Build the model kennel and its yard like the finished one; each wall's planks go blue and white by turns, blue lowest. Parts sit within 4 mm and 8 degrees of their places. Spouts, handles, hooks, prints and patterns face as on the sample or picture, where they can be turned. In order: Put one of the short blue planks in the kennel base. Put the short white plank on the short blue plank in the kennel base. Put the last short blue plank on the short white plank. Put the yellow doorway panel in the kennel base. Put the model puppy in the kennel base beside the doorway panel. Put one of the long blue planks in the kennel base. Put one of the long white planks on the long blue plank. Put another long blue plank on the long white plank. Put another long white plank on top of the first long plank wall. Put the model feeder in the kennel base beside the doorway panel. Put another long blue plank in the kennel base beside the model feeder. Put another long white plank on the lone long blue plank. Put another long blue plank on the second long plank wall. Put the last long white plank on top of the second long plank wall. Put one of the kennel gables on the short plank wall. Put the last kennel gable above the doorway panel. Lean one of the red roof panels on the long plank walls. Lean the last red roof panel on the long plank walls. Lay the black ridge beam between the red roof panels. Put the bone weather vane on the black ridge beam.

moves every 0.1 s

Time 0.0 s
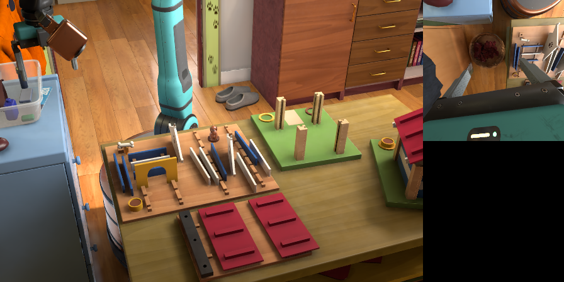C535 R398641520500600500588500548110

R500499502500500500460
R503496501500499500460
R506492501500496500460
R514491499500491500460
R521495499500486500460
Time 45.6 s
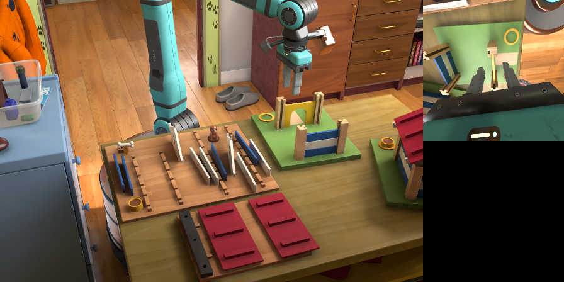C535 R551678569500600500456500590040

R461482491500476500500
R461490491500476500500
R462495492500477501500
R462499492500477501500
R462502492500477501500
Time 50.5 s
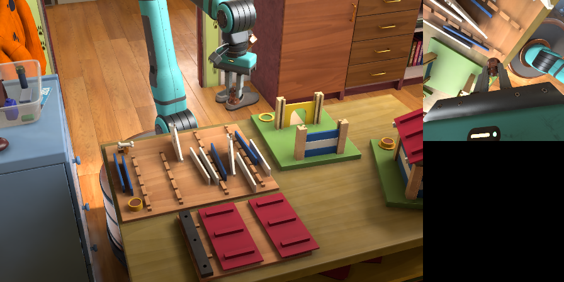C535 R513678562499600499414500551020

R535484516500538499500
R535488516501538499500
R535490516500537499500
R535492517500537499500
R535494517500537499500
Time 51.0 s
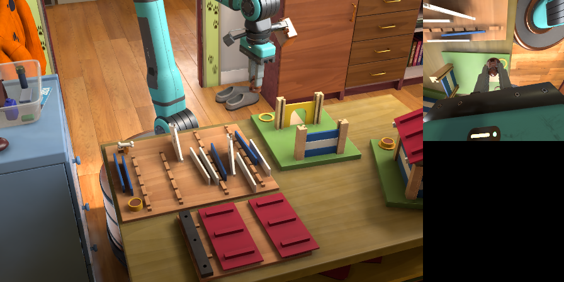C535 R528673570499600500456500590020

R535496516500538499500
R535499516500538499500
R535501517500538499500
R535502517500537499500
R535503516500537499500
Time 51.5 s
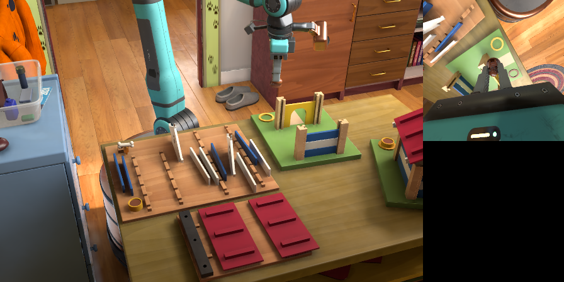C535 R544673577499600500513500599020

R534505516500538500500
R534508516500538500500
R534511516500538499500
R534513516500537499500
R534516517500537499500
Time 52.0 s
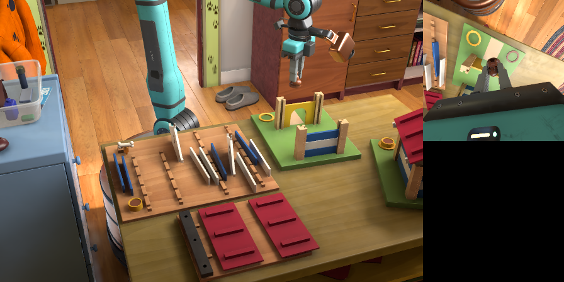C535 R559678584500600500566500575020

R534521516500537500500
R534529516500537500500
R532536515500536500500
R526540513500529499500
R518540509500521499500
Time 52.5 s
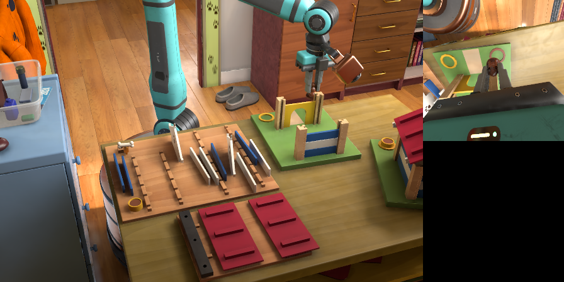C535 R573691590499600500594501535020

R509532505500511499500
R503523503500505500500
R500511501
R499504501
hold
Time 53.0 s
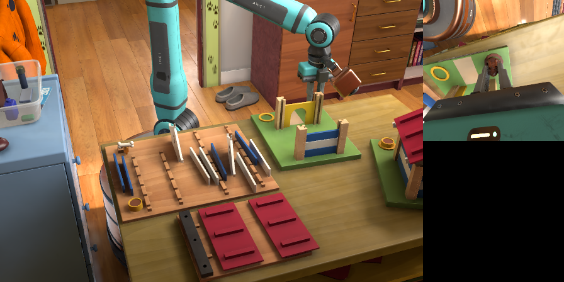C535 R575701591500600500597500525020

hold
hold
hold
R499498500
R499498499
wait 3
R499501500500501499500
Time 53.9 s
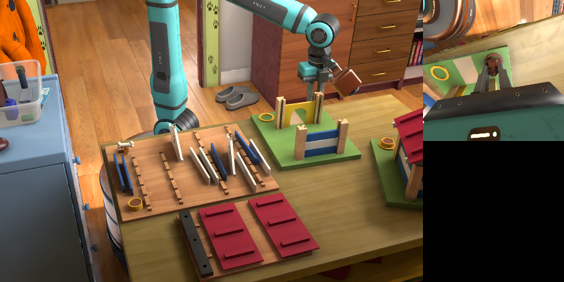C535 R575701591500600500597500525020

R499504499
R499507499499501500500
R499507500
R499507501
R499505501
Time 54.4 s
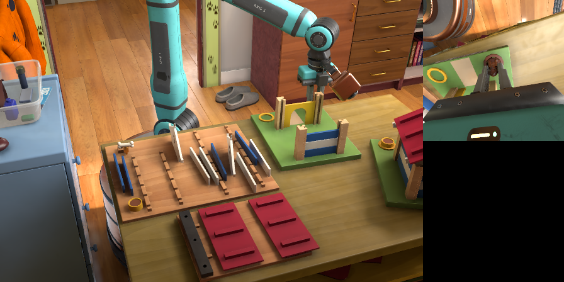C535 R575704591500600499597501524020

hold
hold
hold
R499500500500500500520
hold
hold
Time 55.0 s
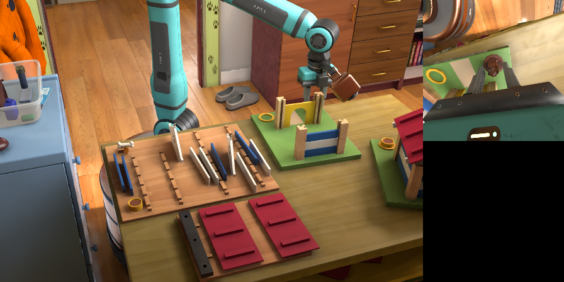C535 R575705591499600500597501524039

hold
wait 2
R499491500
R499481500
R499466500
R496455499500500499477
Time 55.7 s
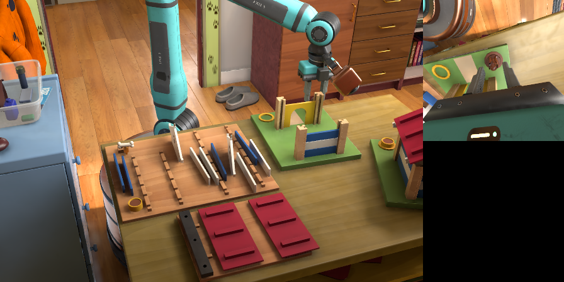C535 R576698591500600499597501524040

R488450491
R477453482
R466461472
R459468465
R455475462
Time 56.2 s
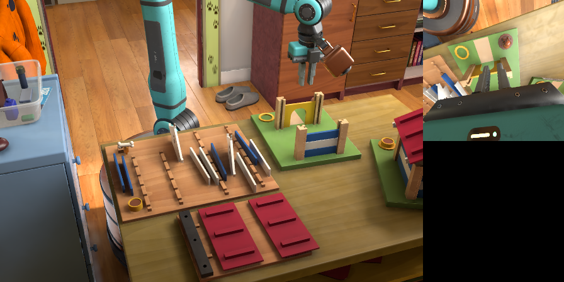C535 R564680580501600500597499524017

R453480460
R452484460
R451487459500499501500
R451489459
R451491458
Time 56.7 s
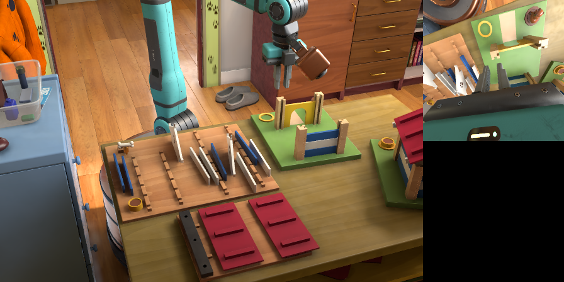C535 R543673561501600501597499525017

R451494458
R451496458
R451498458
R450500458
R450504458
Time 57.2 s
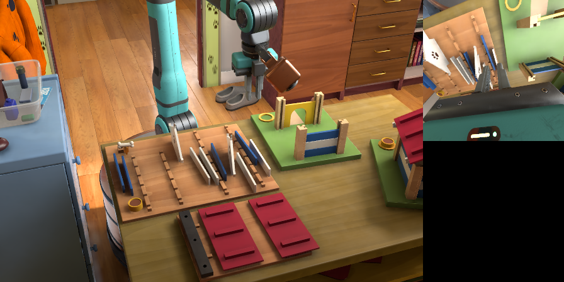C535 R522672542501600501597499525017

R451507458
R452513459
R454518461500499501500
R462527468
R473536477
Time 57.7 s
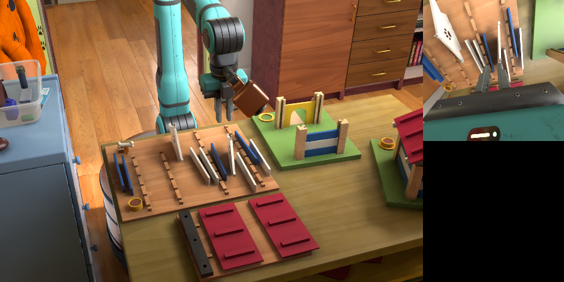C535 R502680525501600501597499526017

R486543488
R494544496
R499537500
R500526501499500500500
R500513501
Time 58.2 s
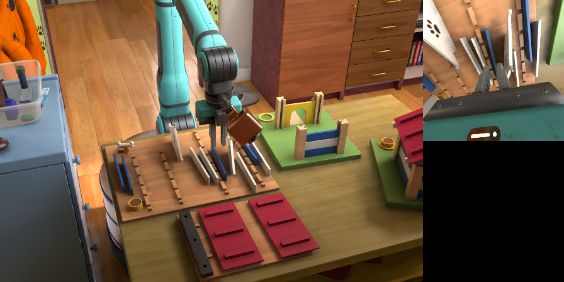C535 R500696523500600501597500526017

hold
hold
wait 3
R501499501
hold
hold
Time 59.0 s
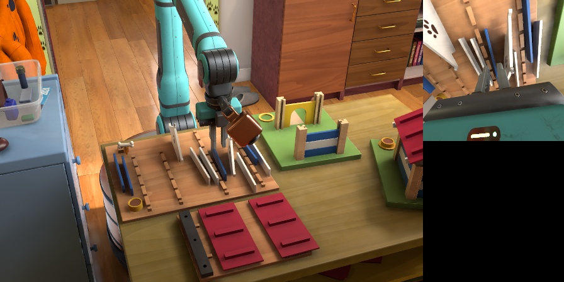C535 R500697523500600500597500526017

hold
R499506502
R499515502
R499525502
R500529502
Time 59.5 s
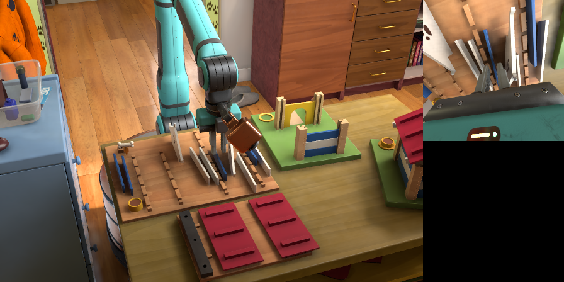C535 R500703523500600500597500526017

R500524501
R500517501
R500508501
hold
R500500501
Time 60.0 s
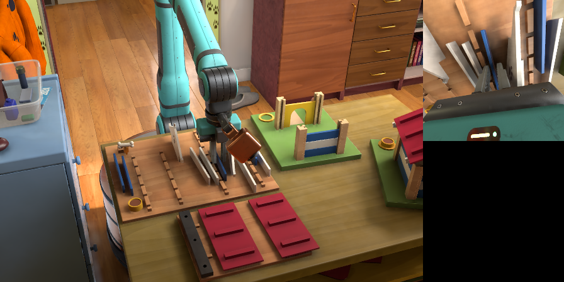C535 R500709524500600500597500526017

R499499501500500500483
hold
hold
hold
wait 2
R500491500
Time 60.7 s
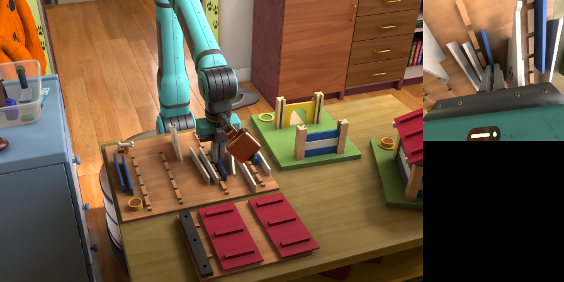C535 R500709524500600500597500526005

R500481500
R500464501
R500451501
R500442501
R503440502
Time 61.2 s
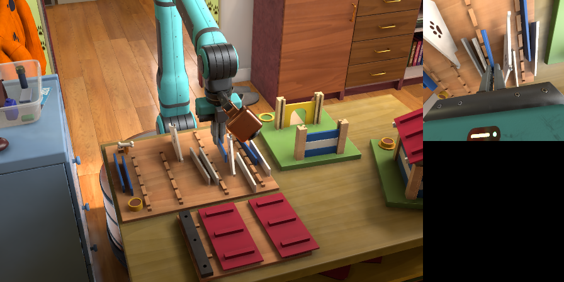C535 R500691524500600500597500526005

R514446506
R528454511
R542465516499500500500
R551473520
R557480523499500499500
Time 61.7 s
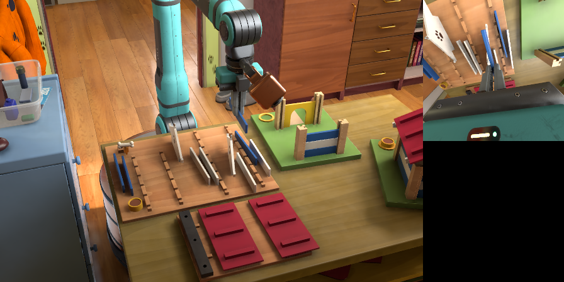C535 R515674529500600499597501526005

R559484524499500499500
R560488524499500499500
R561490524499500499500
R561494524499500499500
R561496524499501499500
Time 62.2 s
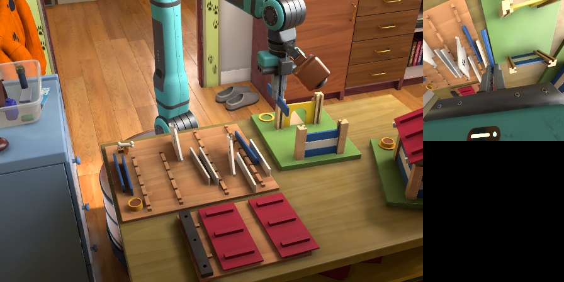C535 R542669540500600497597501526005

R561499524499501499500
R561501524
R561505523499500498500
R559508523
R554513521499500499500
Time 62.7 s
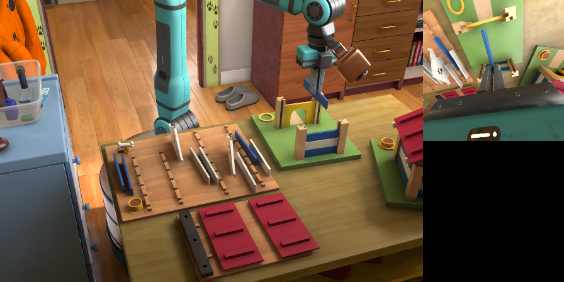C535 R569671551501600495597500525005

R546517518499500499500
R531519513
R517517508
R506510503
hold
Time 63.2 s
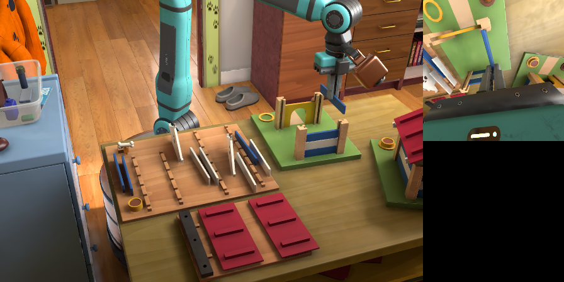C535 R580678555502600495597500525005

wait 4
R498499500
hold
hold
hold
R498503500
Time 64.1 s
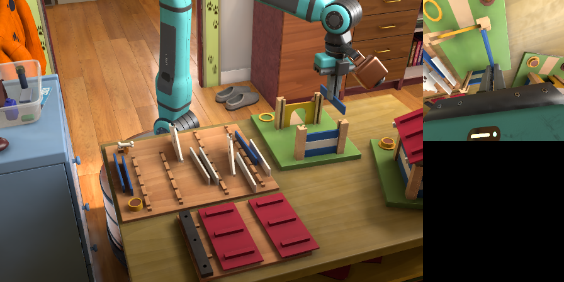C535 R580678555502600495597500525005

R498506500
R498508500499501500500
R498507501
R498505502
R498504503501500500500
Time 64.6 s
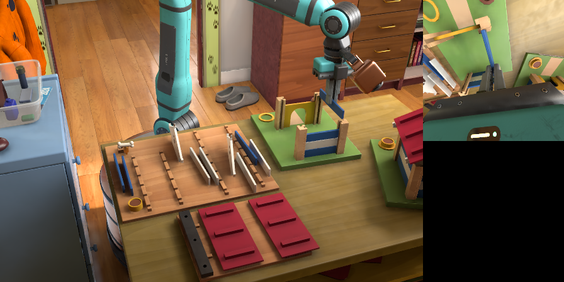C535 R580681555502600494597500524005

R499504502502499500500
R499506501504499501500
R499509500504500501500
R499512500504500501500
R499519500
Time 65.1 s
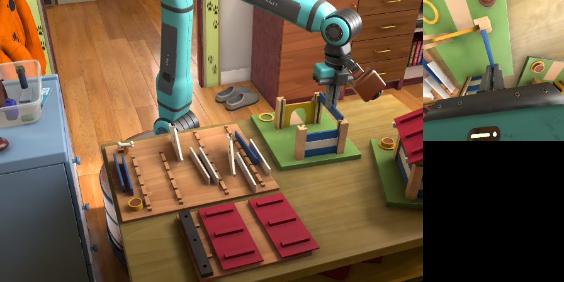C535 R580686555500600499597500525005

R499526500
R499534500
R499538500
R498538500
R499533500
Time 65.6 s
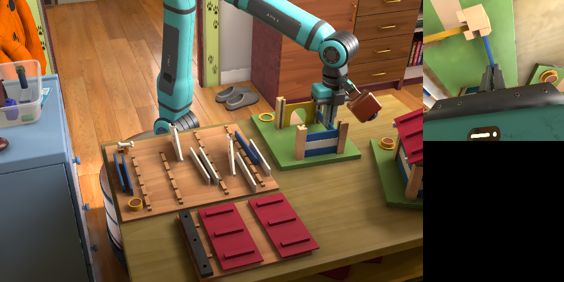C535 R580702555500600500597500525005

R499522500
R499513501500500500512
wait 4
R499499500
hold
hold
R498491500
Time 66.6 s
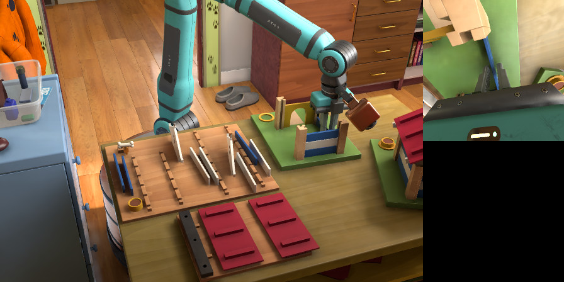C535 R580707555500600500597500525017

R497482500
R494467497
R489457493
R479452486
R469453480
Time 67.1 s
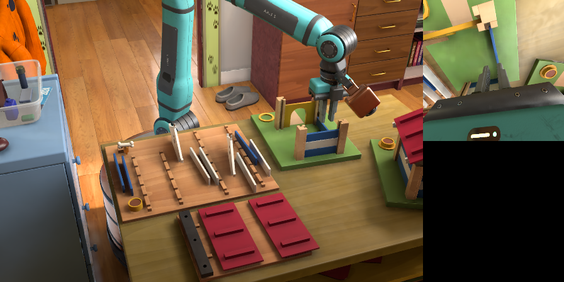C535 R577693553500600500597500525017

R460460475
R455467471500499500500
R451476468
R449482466
R448490466500499501500
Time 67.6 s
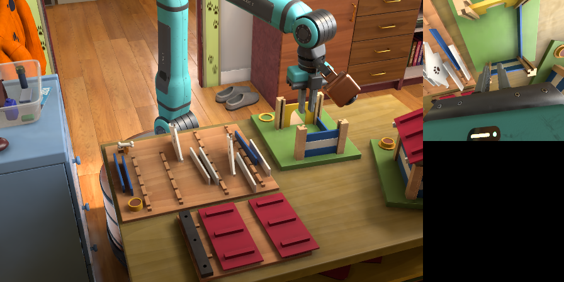C535 R557679539501600500597499526017

R448496465
R448502465
R447507465500499500500
R448514466
R451521467
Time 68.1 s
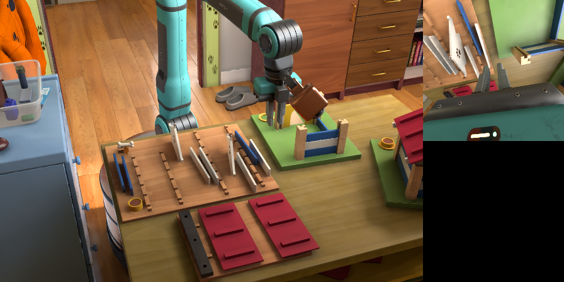C535 R535681523501600501596499527017

R455530470499499501500
R461537474
R470541481
R481541488
R491533495
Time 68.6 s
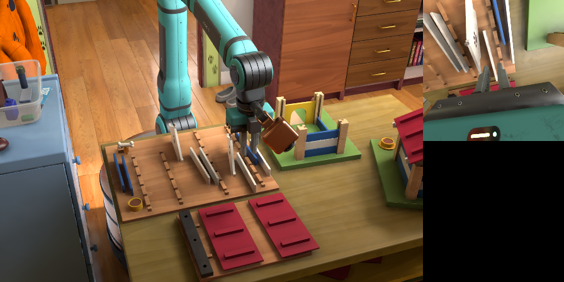C535 R519696512501600501596499528017

R497524499
R499512501
hold
R500500501
hold
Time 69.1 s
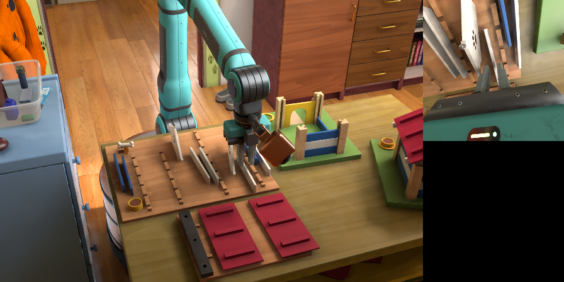C535 R518703512500600500596500528017

hold
hold
hold
R501499501
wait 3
R499503502
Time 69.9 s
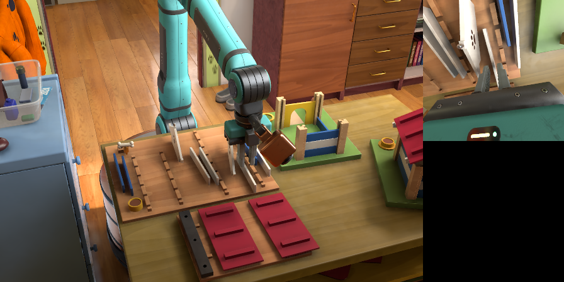C535 R519703512500600500596500528017

R499508502
R499514502
R500516501
R500514501
R500510501
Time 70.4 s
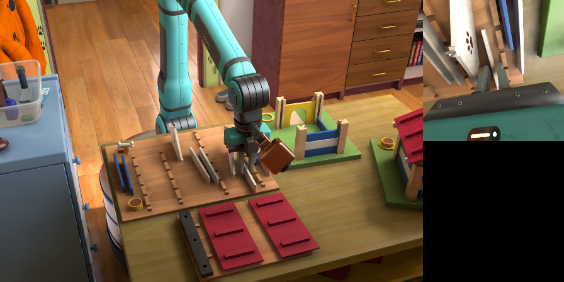C535 R518709512500600500596500528017

hold
R500501501
hold
R500499501500500500483
hold
